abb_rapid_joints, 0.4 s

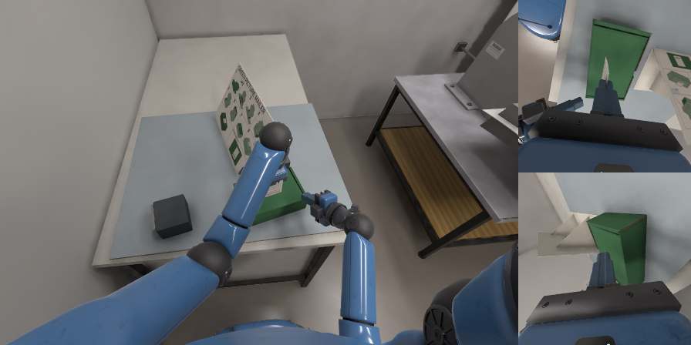R joints 18 -14 112 44 -57 -132, 511 -222 142, 78 36 -52, -54 -3 -84, 0. L joints -36 34 84 -4 -112 -42, 535 -102 223, 13 -1 -99, 97 22 12, 0. Torso joints 826. Base. Camera 104 -9 863, 59 -7 -80, -12 -99 0
T_ROB_R: MoveAbsJ [18.4,-13.5,111.9,44.1,-57.0,-132.3], vmax, fine, tool0;
T_ROB_R: g_MoveTo 0.0;
T_ROB_L: MoveAbsJ [-36.4,33.7,84.2,-3.9,-111.6,-42.4], vmax, fine, tool0;
T_ROB_L: g_MoveTo 0.3;
Set_torso [825.5];
Set_base [0.0,0.0,0.0];

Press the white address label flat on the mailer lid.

T_ROB_R: MoveAbsJ [18.4,-13.6,112.0,44.0,-57.1,-132.3], vmax, fine, tool0;
T_ROB_L: MoveAbsJ [-36.5,35.0,80.6,-4.1,-112.3,-42.6], vmax, fine, tool0;
T_ROB_L: g_MoveTo 0.5;
Set_base [-0.1,-0.1,0.0];
